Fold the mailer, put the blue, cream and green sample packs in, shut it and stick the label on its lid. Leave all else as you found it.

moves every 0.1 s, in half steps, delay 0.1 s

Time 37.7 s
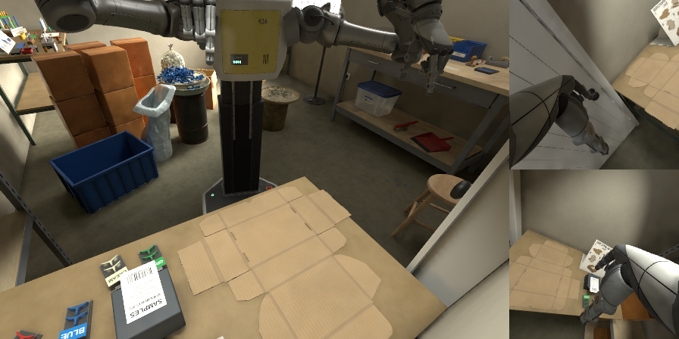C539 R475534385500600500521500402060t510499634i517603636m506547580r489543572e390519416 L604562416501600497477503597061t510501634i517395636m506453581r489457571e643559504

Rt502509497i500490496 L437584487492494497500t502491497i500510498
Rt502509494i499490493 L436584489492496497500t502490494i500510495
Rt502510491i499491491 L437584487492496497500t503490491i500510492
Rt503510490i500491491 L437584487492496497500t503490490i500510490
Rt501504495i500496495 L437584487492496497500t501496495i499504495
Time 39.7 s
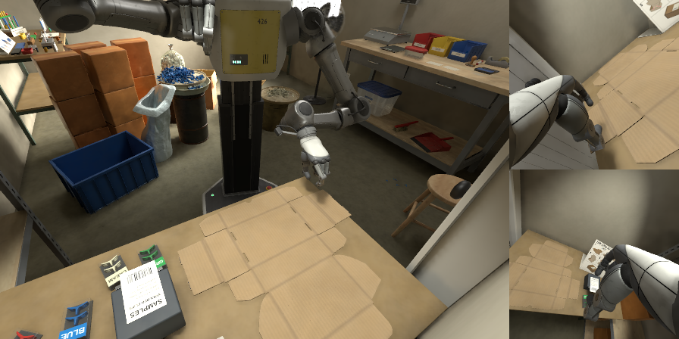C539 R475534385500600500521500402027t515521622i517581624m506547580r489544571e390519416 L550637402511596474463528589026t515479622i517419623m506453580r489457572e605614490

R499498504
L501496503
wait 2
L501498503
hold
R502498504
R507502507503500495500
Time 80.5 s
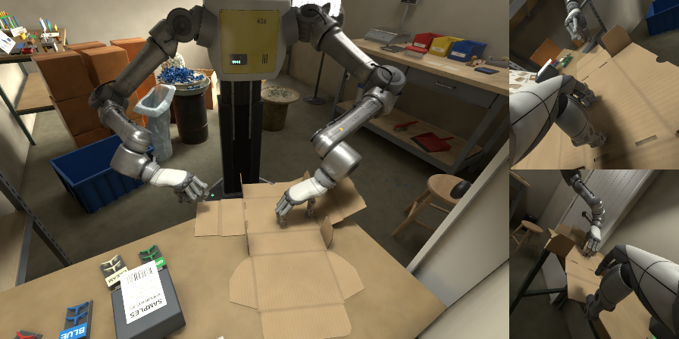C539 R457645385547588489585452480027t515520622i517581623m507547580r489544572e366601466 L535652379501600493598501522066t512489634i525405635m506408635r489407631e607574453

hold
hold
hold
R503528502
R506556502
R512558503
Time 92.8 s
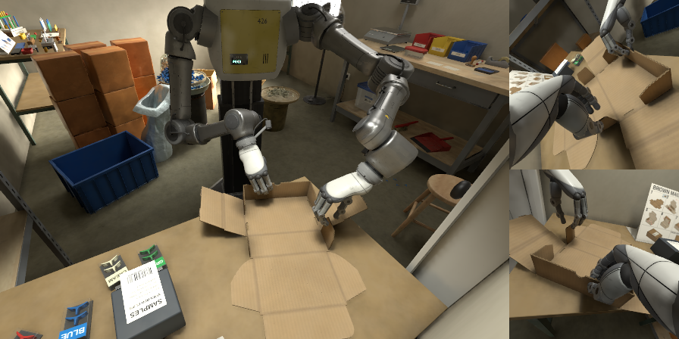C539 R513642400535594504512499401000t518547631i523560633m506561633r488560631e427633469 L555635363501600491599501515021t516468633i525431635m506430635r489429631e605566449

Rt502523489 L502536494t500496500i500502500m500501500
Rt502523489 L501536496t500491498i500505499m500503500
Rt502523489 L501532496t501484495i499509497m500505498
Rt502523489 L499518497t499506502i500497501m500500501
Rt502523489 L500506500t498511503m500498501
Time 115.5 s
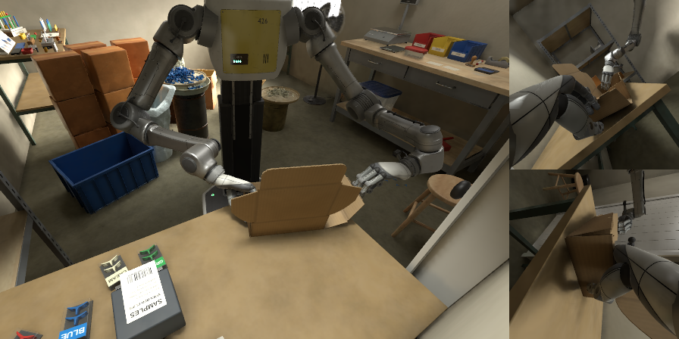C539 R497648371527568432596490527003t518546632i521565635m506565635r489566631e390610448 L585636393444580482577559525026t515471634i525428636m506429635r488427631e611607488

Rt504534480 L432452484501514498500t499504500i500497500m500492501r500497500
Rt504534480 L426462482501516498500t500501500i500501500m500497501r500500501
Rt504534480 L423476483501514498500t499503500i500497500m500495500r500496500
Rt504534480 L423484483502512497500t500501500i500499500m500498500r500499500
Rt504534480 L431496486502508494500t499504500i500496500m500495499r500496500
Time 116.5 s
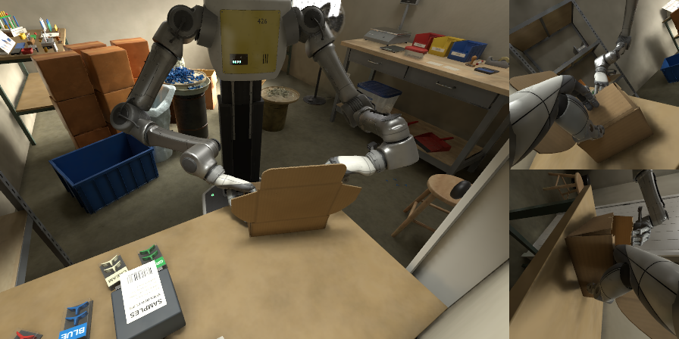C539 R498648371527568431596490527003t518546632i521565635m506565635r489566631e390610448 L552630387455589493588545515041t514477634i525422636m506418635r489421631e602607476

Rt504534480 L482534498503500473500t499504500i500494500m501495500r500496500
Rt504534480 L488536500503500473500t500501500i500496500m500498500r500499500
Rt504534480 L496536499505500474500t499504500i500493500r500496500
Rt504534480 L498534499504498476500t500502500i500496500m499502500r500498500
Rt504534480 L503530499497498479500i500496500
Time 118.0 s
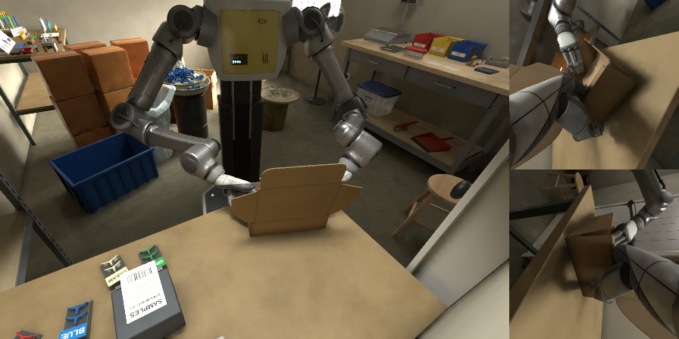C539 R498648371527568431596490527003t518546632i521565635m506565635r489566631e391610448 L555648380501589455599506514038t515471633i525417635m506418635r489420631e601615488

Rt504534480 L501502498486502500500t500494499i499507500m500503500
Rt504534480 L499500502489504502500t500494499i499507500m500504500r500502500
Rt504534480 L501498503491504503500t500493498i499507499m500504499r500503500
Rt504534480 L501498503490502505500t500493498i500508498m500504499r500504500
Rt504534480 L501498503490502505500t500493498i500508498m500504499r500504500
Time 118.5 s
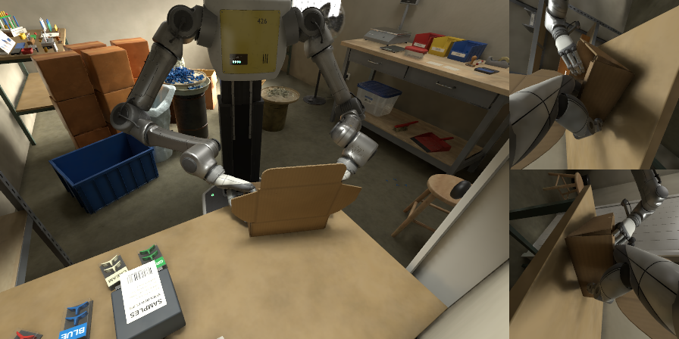C539 R497648371527568431596490527003t518546631i521565635m506565635r489566631e391610448 L555648380498583444599509510022t517462631i524423635m506423634r489424631e602617492

Rt504534480 L499498502t499494499i500508499m500504500
Rt504534480 L500494500497502501500t499494499i499507499
Rt504534480 Lt500492498i499507499m500503500r500502500
Rt504534480 Lt500490496i499508498m500504499r500503500
Rt504534480r500494498 Lt500489496i499508498m500504499r500503500
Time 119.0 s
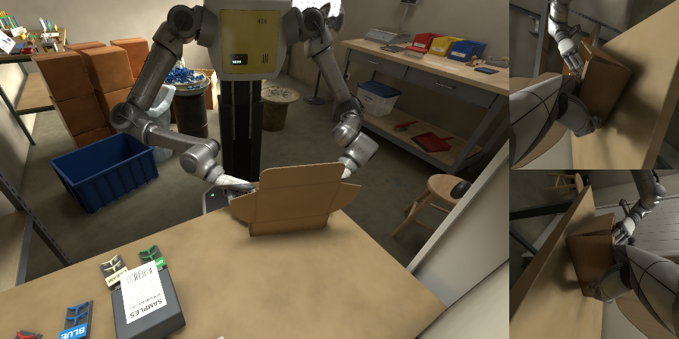C539 R497648371527568432596490528003t518546631i521565635m506565635r489566631e390610448 L555648380496580440599511508012t518458631i524430634m506428634r489428631e602617493

Rt504534480 Lt500488495i500507498m500504499
Rt504534480 Lt500487496i500506499r500502500
Rt504534480 Lt500486495i500506499m500503500r500502500
Rt504534480 Lt500485494i499506498m500503500
Rt504534480 Lt500483493i499508497m500504499r500503500
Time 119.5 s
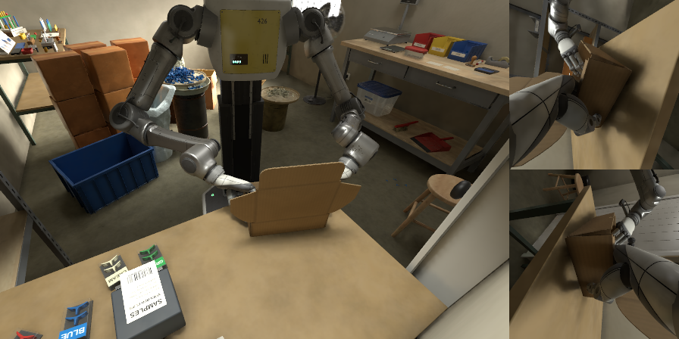C539 R498648371527568432596490528003t518546632i521565635m506565635r489566631e390610448 L555647380496580440599511508005t518455631i525434634m506433633r489432631e602617493

Rt504534480 Lt501482492i499509497m500504499
Rt504534480 Lt501481492m500504499
Rt504534480 L496502502494500498500t501479491i499510497m500505499r500504499
Rt504534480 L496506502485500497500t501478490i499511497r500505498
Rt504534480 L495510504482500498500t501477489i498512496m500507498
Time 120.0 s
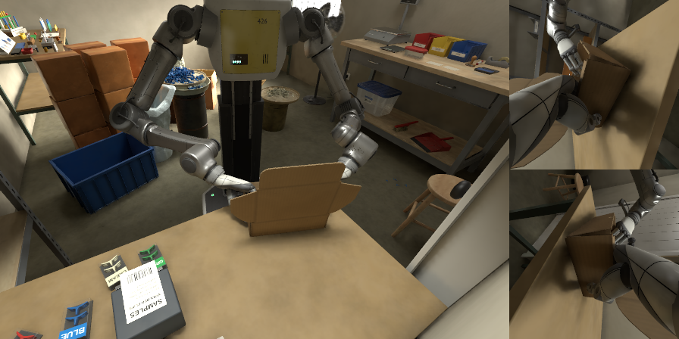C539 R498648371527568432596490528003t518546632i521565635m506565635r489566631e390610448 L556648380497577436599510508004t518454631i525435634m506434634r489433632e602618496

Rt504534480 L495512504481500497500t501475488i498513496m500507497
Rt504534480 L495512504481500497500t502474487m500508497
Rt504534480 L495514504481500497500t502473486i498514495
Rt504534480 L498514503485500497500t502472486
R500518500t504534480 L498516503t503472485i498517493m500508496r500505498
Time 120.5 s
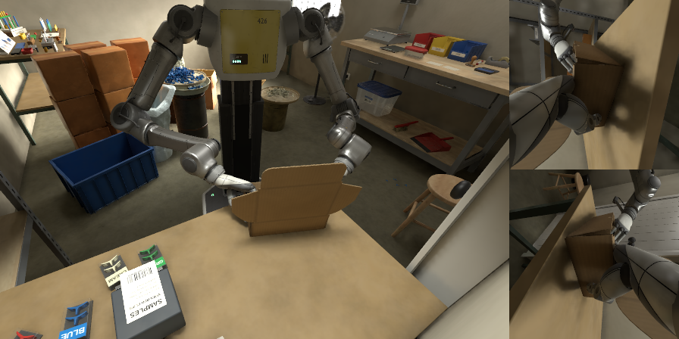C539 R498648371527568431596490527003t518546632i521565635m506565635r489566631e391610448 L555648380499568427599510507003t518455632i524435634m507435635r489434631e600621501

Rt504534480 Lt503471485
Rt504534480 Lt503470484i498518493m499509496
R500516500t504534480 L496514502t504469483i497518492
R497506501496502499500t504534480 L496504502492502497500t504468482i497519492
R495492504500504500500t504534480 L494492501498504499500t504467482
R485488509500508500500t504533480 L486486500496508499500t504467481i499520491m500510495
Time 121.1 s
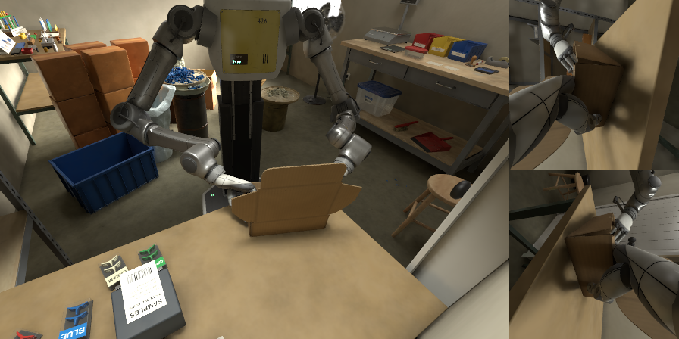C539 R497648371526569432596490526003t518546632i521565635m506566635r489566631e390610448 L555648380498570429599510507003t518455632i523436634m506435634r489434631e601620499

R476486518498510499500t504534480 L477484499494510498500t504466480i499521491
R482490517497508498500t504534480 L480488501493508500500t504466480
Rt504534480 L491494503t504466480e493502496
R501498503t504534480 Lt504466480e492502497
Rt504534480m500490495 Lt504466480
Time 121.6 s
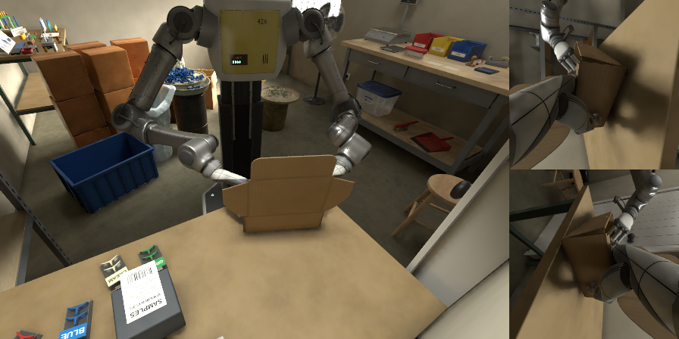C539 R493646374522569431597490521003t518546632i521565635m506565635r489566631e389613453 L552646380494568427600509501003t518454632i526436634m506435634r489434631e601619498

Rt504534480 Lt504466480
Rt504534480 Lt504466479 B500495504
Rt504534479 Lt504466479 B501484513
Rt504534479 Lt505466480 B503471524
Rt504534479 Lt505466480i495521490 B504459534
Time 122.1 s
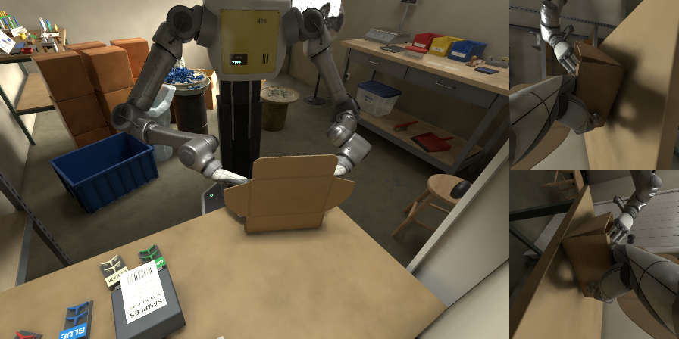C539 R494645373524569431597491524003t518546632i521565635m506565635r489566631e385613448 L552646380496568427599510504003t518454631i526436634m506435634r489434631e596619501

Rt504534480 Lt505466480 B505449542
Rt504534480 Lt505466480 B506443547
Rt504534480 Lt505466480 B507440550
R502500501t504534479 Lt505466480 B507439551
Rt504534479 Lt505466480 B507441549
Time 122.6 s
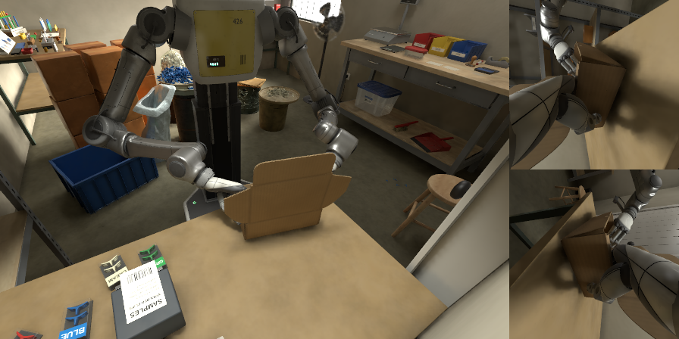C539 R493646365535569436591490540003t518546632i521565635m506565635r489566631e373612419 L549646382509568427598509520003t518454632i522435634m506435634r489434631e571619509

Rt504534479 Lt505466480 B506447545
Rt504534480 Lt504466480 B505455538
Rt504534480 Lt504466480 B504465529
Rt504534480 Lt504466480 B502478518
Rt504534479 Lt504466480 B500491507
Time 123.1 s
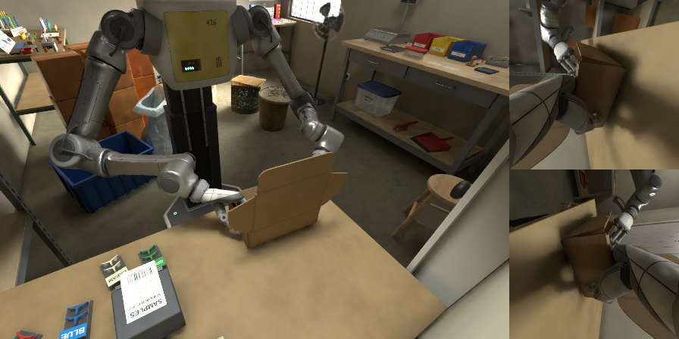C539 R493646358544569442584490553003t518546632i521565635m506565634r489566631e368613398 L546646383519568430594509534003t518454632i522435634m506435634r489434631e553619512

Rt504534479 Lt504466480
Rt504534479 Lt504466480
Rt504534480 Lt504466480
Rt504534480 Lt504466480
Rt504534480r500495499 Lt504466480
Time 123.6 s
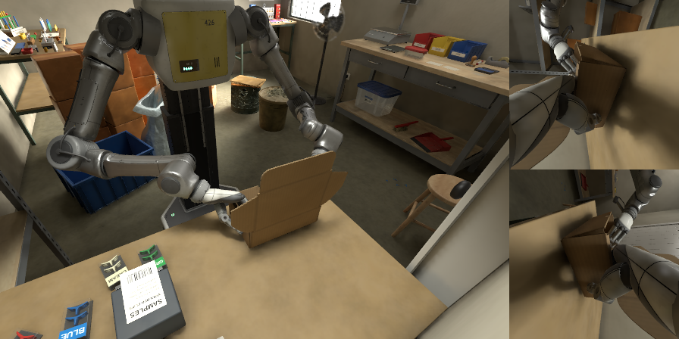C539 R494646359544569442584490553003t518546631i521565635m506565634r489566631e368612398 L547646384519568430593509535003t518454632i522435634m506435634r489434631e552619512

Rt504534479 Lt504466480
Rt504534479 Lt504466480
Rt504534480r500494498 Lt504466480
Rt504534480 Lt504466480
R499500502500500500500t504534480 L499500502497500501500t504466480
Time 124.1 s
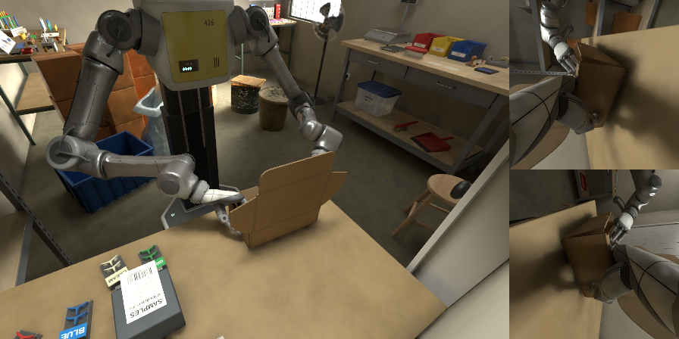C539 R494646358544569442584490553003t518546631i521565635m506565634r489566631e368612398 L546646384519568430593509534003t518454632i522435634m506435634r489434631e552619512

R502506501497500498500t504534479 L499506502496500499500t504466480
R505514503495502497500t504534480 L497514501494500498500t503466480
R507522504495502497500t504534480 L496518499494500498500t503466480
R508526505495502497500t505535479 L496522499492500497500t503466480i500521491
R508530505t504535480r500494498 L494526501t503465479
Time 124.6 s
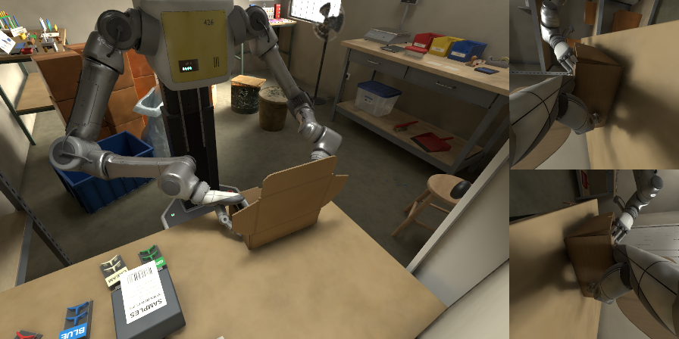C539 R494647358545566440584491553003t518545632i521564635m506565634r489565631e369615400 L546648384520568429593510535003t518455632i522436634m506435634r489435631e552619512

R507532504t503527486i501481492m500493497r500495498 L494528501493502496500t503473486i500515494m500507497r500504499
Rt501510496i501494498m500498499r500498499 L494528501492502495500t501490496i499505498m500502499r500501500
R506530506t500501500i499501500m500501500r500501500 Lt500499500i499499500m500499500r500499500
Rt500501500i499501500 Lt500500499i499499500
Rt500501499i499502500m500502500r500502500 Lt500499500i499499500m500499500r500499500
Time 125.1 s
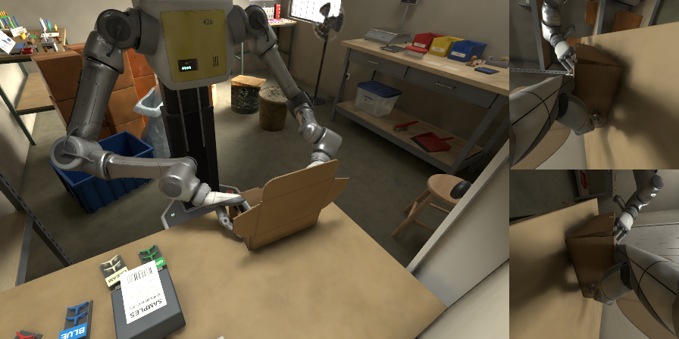C539 R495649359545568442584490553007t517541633i521564634m506565634r489565631e370614399 L546649384519569430593510535006t517458632i523435634m506435634r489434631e552619511

Ri499502500m500502500r500502500 Lt500499499i499498500m500498500r500498500
Rt500501499i499504500m500504500r500504500 Lt500500499i499497500m500496500r500496500
Rt500501499m500503500 Lm500498500r500498500
Ri500502500 Lr500499500
Rt499493500i501505501m500504501r500505500 Lt499508501i501494501m500496501r500496500
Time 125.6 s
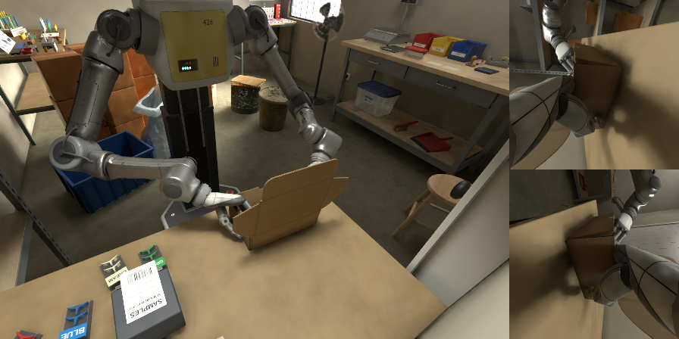C539 R495649359545569443584489553013t517539632i520568635m506569634r489570631e370614398 L546649384518569430593511535012t517460632i521432634m506432634r489431631e552620511

Rt498488501i502507501m500506501r500506500 Lt498513502i502492501m500494501r500494500
Rt498486502m500505501 Lt497515502i503493501
Rt499493501i503503500r500502500 Lt499507501
Li501500500m500499500
Rt500501500i502500500
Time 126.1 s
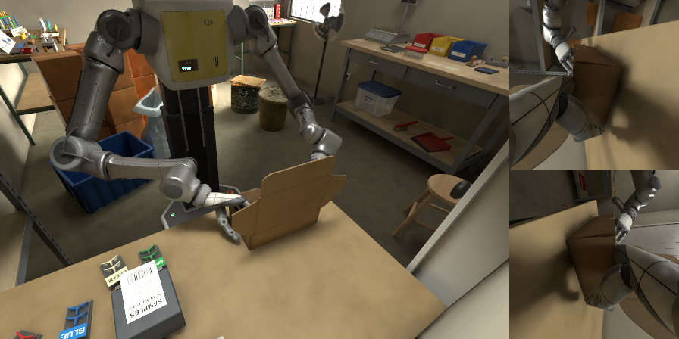C539 R495649359546568443584489553032t515526634i523575635m506575635r489576631e370614399 L546649384518568429593511534033t515474634i524424635m506426635r488425631e552619511

hold
R500518500 L501518503
R501504498493502500500 L501504503496498495500
R500486500499502504500 L499488504502498497500
R493466514504504508500 L492466516509498501500
R485448531510506511500 L484446532517496504500
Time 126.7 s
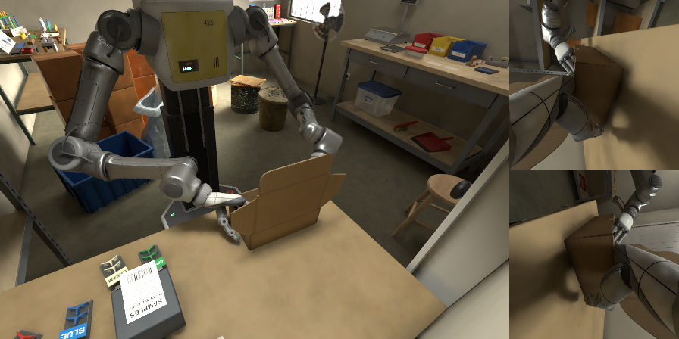C539 R495647359543571445584490553031t515527634i525575635m506575635r489576631e369612397 L546648384518571432593510535032t515474634i524425635m507425635r488425631e553619512

R479432536511506512500 L482440538524496506500
R485422533511506512500t500498500i500502500m500502500r500502500 L487440534529498510500
R519430526508506510500t499494500i500506500m500506500r500505500 L491444525532498514500e531466468
R555448522503506507500t499491500i500509500m500509500r500509500 L497452519535496516500e531466460
R582478520498504503500t498489500i500510500m500511500r500510500 L503460517533494519500e530466462
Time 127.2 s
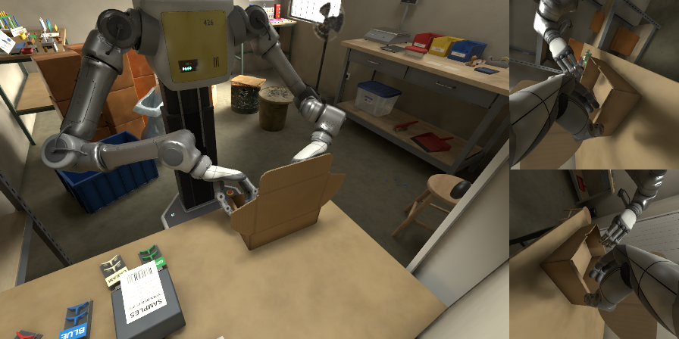C539 R495630367533580449588494547039t514523634i525578635m506578635r489579631e376609391 L542633393512588453591509540032t515474634i524425635m507425635r489425631e561611507

R588508519494504501500t498489500i500511500m500511500r500511500 L512464515530490520500t500502500i500498500m500497500r500497500e524468470
R564546516t499491500i500509500m500509500r500509500 L519470515527484520500t499506500i500494500m500494500r500494500
R531578511 L523476513525480521500t499508500i500492500m500492500r500492500
R508590505 L525480509523478520500
R499584502 L526484508521476519500
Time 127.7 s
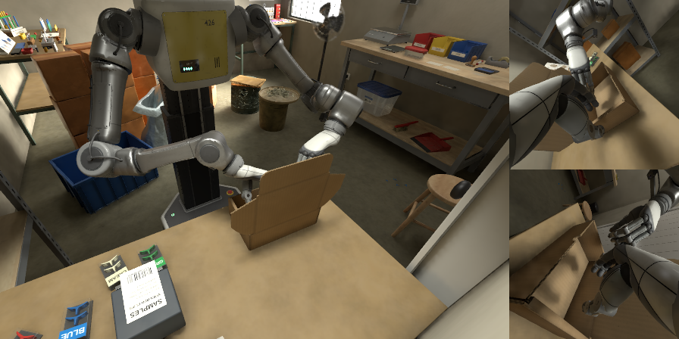C539 R512640371530579447589496545066t512510634i525592635m506592635r489593631e390616397 L546625398499598479583513555045t514480634i524418635m507419635r488418631e566605502

R496568502e498526532 L528486509521476519500
R496548502498500499500e500520526 L527486510520476520500
R499524502 L528484511520476520500
L529486510521478519500
L530488505521478519500
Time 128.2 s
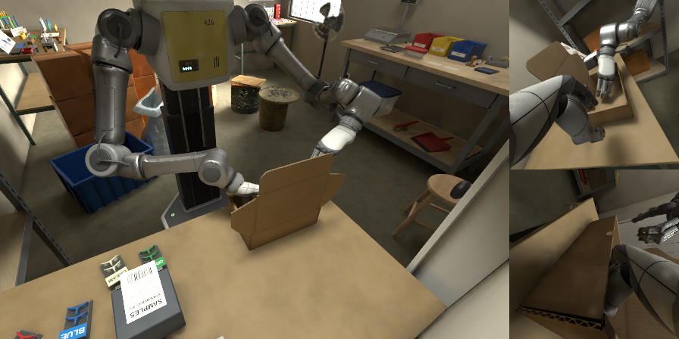C539 R512652371532578447589494545066t512510634i522591635m506592635r489593631e390620402 L553621401484599497565513575048t513481634i524417635m507417635r488417631e569601501

L530488505520476520500
Ri503502501 L529488507520476520500
Ri504502501 L529488507520476520500
Ri504503501 L527490503517476521500
Ri505503501 L527492499515476522500
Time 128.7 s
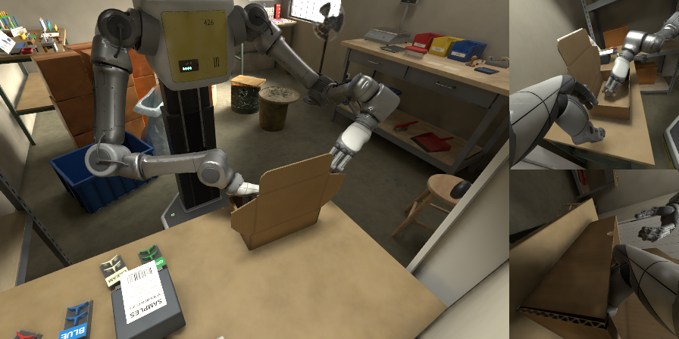C539 R512652371533578447589493546066t512509634i522591635m506592635r489593631e390620402 L561618403464593510544508589048t513481634i524417635m507417635r488417631e571598500

L525496495513474520500
Ri506503500 L523498491510472521500
R497518498i506504500 L520500484507472522500
R497518498i507504500 L518502480505472522500
L517504478503470521500
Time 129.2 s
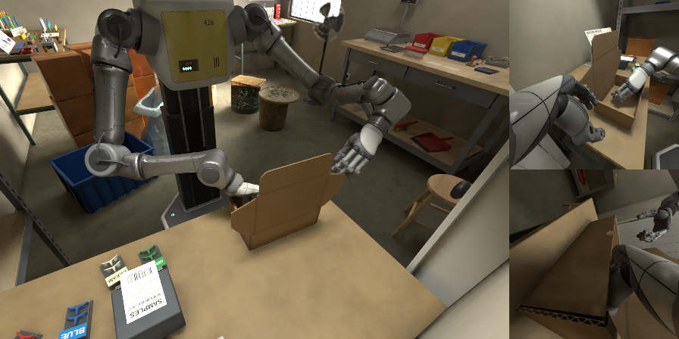C539 R512652371533578447589493545066t512509634i523591635m506592635r489593631e390620402 L566617400443582507519505598048t513481634i524417635m507417635r488417631e570599500

Ri507503501 L515504477501470520500
Ri507503501 L512506474498470521500
Ri507503501 L511508472498470521500
Ri508504501 L511510469498470521500
L511510469498468521500
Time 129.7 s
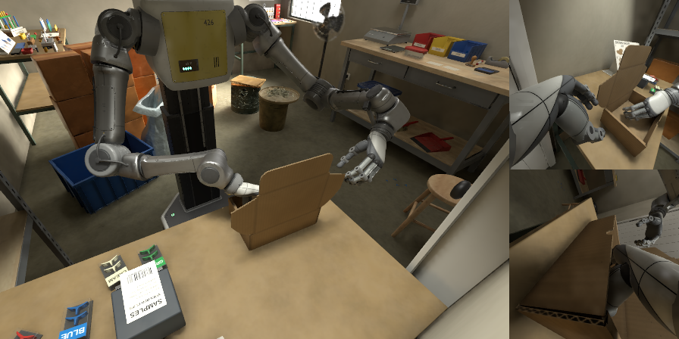C539 R512651371533578447589492545066t512509634i524591635m506592635r489593631e390620402 L570618392428568489490505599048t513481634i524417635m507417635r488417631e566604500

L511508472497468519500
L510508471497468519500
L510510471498468521500
L509508472497472519500
Ri508505500 L504504483498482511500
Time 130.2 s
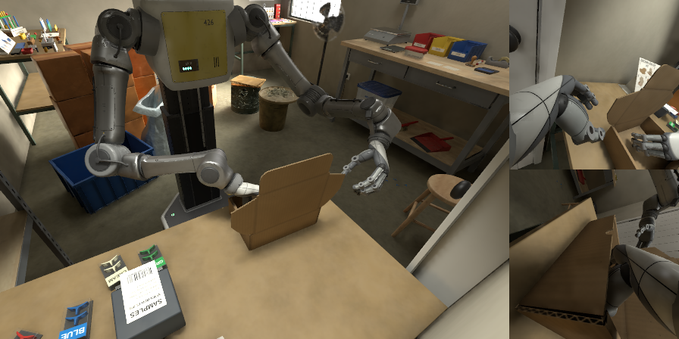C539 R512651371534578447589492545066t512509634i524591636m506592635r489593631e389620402 L573619383422553466461501592048t513481634i524417635m507417635r488417631e560610499

hold
hold
L500500500500500500500
hold
Ri508505499 L496498499
L475500498
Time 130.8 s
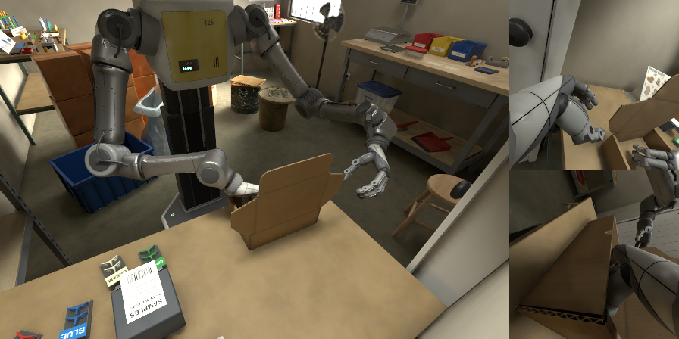C539 R512651371534578447589492545066t512509634i525592636m506592635r489593631e389620402 L573620381422550462456500590048t513481634i524417635m507417635r488417631e559611500

L450500496
L438498495500498500500
Ri507505501 L440498501
L453500524498500499500e472528525
L466502545498500496500
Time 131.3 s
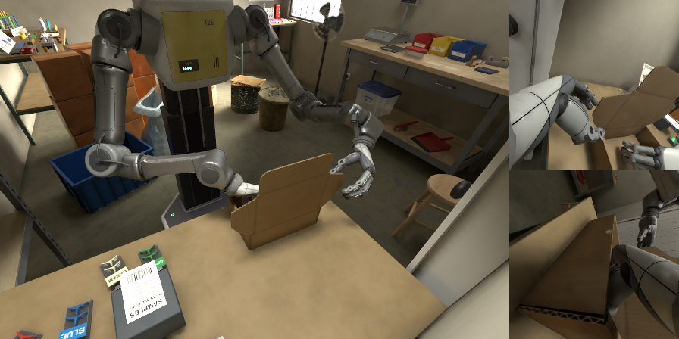C539 R512651370533578447589492545067t512509634i525592635m506592635r489593631e390621402 L559620382423551461455500589048t513481634i524417635m507417635r488417631e552618504

L468504553495500490500
L461508549495500482500
L448506533494500480500i501502500
L436502510493500478500
L435500486493500478500i501504500m500501500
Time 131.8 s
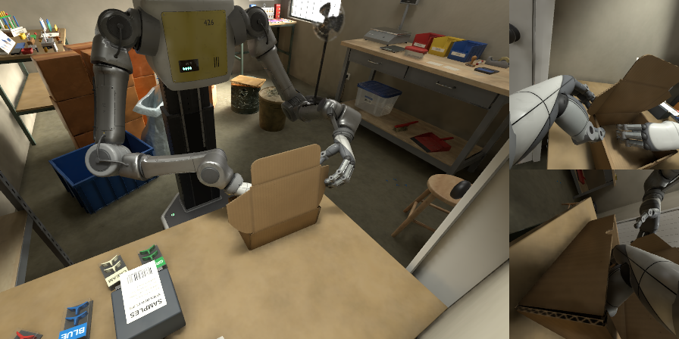C539 R512651371533578447589492545066t512509634i525591635m506592635r489593631e390620402 L549621393432559457454511588050t513482634i524414635m506416635r488417631e544625516

Ri507506501 L439498465493500478500i501505500
L452498449493500478500i501505500
L468500450493500478500
L500502500495500485500
L530502556i501498501
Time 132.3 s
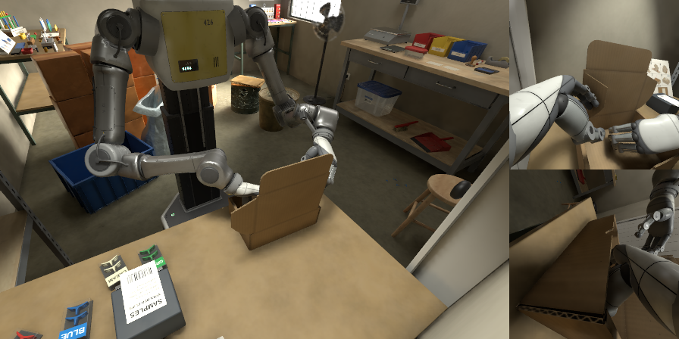C539 R512651371534578447589492545067t512509634i525592636m506592635r489593631e390620402 L537621384445568452457526586046t513482634i525420635m506417635r488417631e537629512

L554500581
L560500573i500497500e530486567
Ri507505500 L539500542e518490538
Le508494513
Ri507506499
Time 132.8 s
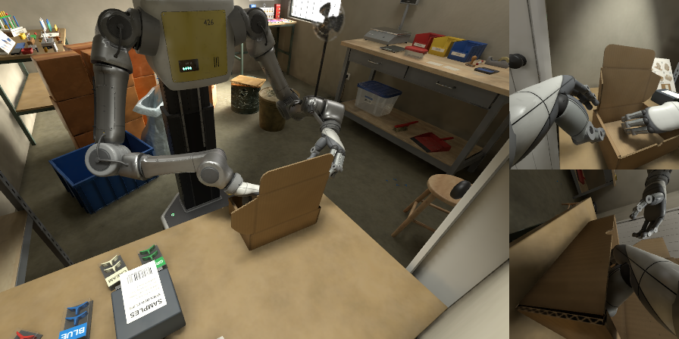C539 R512651371533578447589492545066t512509634i525592636m506592635r489593631e389620402 L549622400446569451457527586048t513482634i525417635m506417635r488417631e543626525

hold
L502500501
hold
R496494507 L496498502500502493500t499503500i500496500m500496500r500496500
R490450515 L491496503500508478500t499507500i500493500m500493500r500493500
